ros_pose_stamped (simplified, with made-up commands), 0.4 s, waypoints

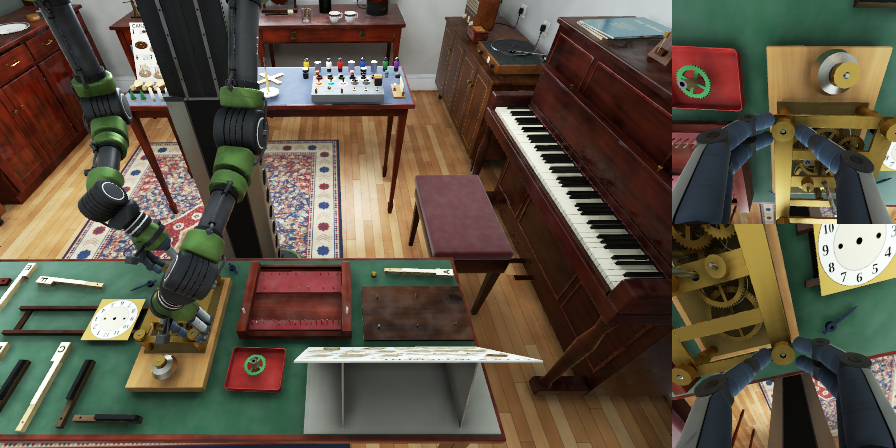R 389 -55 907, 0 -2 -100, -16 -99 2, 24, tips 0 -22 146, 12 18 146, -12 20 146. L 581 68 907, 0 2 -100, -9 -100 -1, 22, tips 0 21 145, 12 -19 146, -12 -18 146. Base. Camera 980 401 1655, -71 0 -71, 1 100 -1
right_pose: {position: {x: 0.3893, y: -0.0546, z: 0.9072}, orientation: {x: 0.997, y: -0.078, z: 0.000, w: 0.008}}
right_gripper: {position: 0.0237}
right_thumb: {thumb_x: 0.0000, thumb_y: -0.0217, thumb_z: 0.1463}
right_index: {index_x: 0.0115, index_y: 0.0184, index_z: 0.1461}
right_middle: {middle_x: -0.0115, middle_y: 0.0198, middle_z: 0.1460}
left_pose: {position: {x: 0.5812, y: 0.0675, z: 0.9071}, orientation: {x: -0.999, y: 0.047, z: 0.001, w: 0.008}}
left_gripper: {position: 0.0220}
left_thumb: {thumb_x: 0.0000, thumb_y: 0.0206, thumb_z: 0.1455}
left_index: {index_x: 0.0115, index_y: -0.0186, index_z: 0.1461}
left_middle: {middle_x: -0.0115, middle_y: -0.0184, middle_z: 0.1462}
base: {forward: 0.0000, left: 0.0000, turn_left: 0.000}

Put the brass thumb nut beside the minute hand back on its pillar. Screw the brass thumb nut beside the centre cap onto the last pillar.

right_pose: {position: {x: 0.3895, y: -0.0535, z: 0.9085}, orientation: {x: 0.914, y: 0.406, z: 0.003, w: 0.000}}
right_gripper: {position: 0.0255}
right_thumb: {thumb_x: 0.0000, thumb_y: -0.0222, thumb_z: 0.1453}
right_index: {index_x: 0.0115, index_y: 0.0195, index_z: 0.1461}
right_middle: {middle_x: -0.0115, middle_y: 0.0206, middle_z: 0.1460}
left_pose: {position: {x: 0.5819, y: 0.0674, z: 0.9084}, orientation: {x: -0.896, y: -0.445, z: -0.001, w: 0.003}}
left_gripper: {position: 0.0241}
left_thumb: {thumb_x: 0.0000, thumb_y: 0.0213, thumb_z: 0.1454}
left_index: {index_x: 0.0115, index_y: -0.0198, index_z: 0.1461}
left_middle: {middle_x: -0.0115, middle_y: -0.0189, middle_z: 0.1462}
base: {forward: 0.0000, left: 0.0001, turn_left: 0.000}
